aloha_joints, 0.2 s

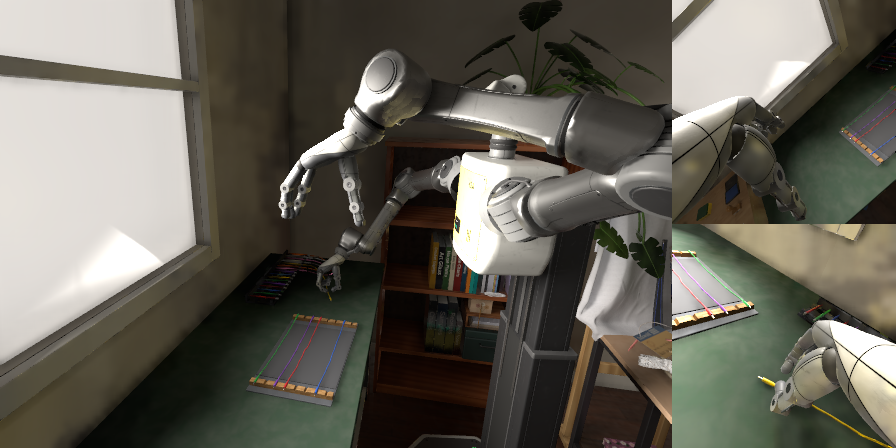R joints 25 77 -74 106 30 -9 63, 503 -366 27, -9 30 -95, 96 28 0, 4, tips 17 36 122, 19 65 123, 7 47 80, -11 43 71. L joints 55 112 -26 130 109 -65 27, 482 380 548, 0 0 -100, -94 34 0, 104, tips 9 10 133, 25 -112 135, 6 -113 135, -11 -113 131. Torso joints 829. Base. Camera 451 1007 718, 2 -96 -29, -100 -3 2
[0.966, 1.952, -0.459, 2.275, 1.896, -1.130, 0.469, 1.00, 0.009, 0.010, 0.133, 0.025, -0.112, 0.135, 0.006, -0.113, 0.135, -0.011, -0.113, 0.131, 0.443, 1.343, -1.293, 1.852, 0.520, -0.150, 1.097, 0.04, 0.017, 0.036, 0.122, 0.019, 0.065, 0.123, 0.007, 0.047, 0.080, -0.011, 0.043, 0.071, 0.829, 0.000, 0.000, 0.000]

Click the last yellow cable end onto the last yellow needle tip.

[0.966, 1.951, -0.459, 2.275, 1.895, -1.130, 0.469, 1.00, 0.009, 0.010, 0.133, 0.025, -0.112, 0.135, 0.006, -0.113, 0.135, -0.011, -0.113, 0.131, 0.336, 1.281, -1.172, 1.853, 0.438, -0.232, 1.138, 0.04, 0.017, 0.036, 0.122, 0.018, 0.064, 0.123, 0.007, 0.047, 0.080, -0.011, 0.043, 0.071, 0.829, 0.000, 0.000, 0.000]
